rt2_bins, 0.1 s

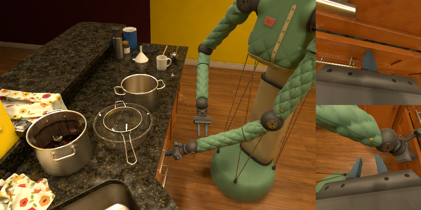R 469 -97 699, 45 63 -63, 85 -51 9, 38. L 692 -190 548, 57 -60 -56, -72 -69 0, 0. Camera 1318 665 1799, -43 -66 -61, -84 54 0

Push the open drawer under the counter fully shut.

0 128 128 128 128 128 128 167 131 125 128 128 128 128 255
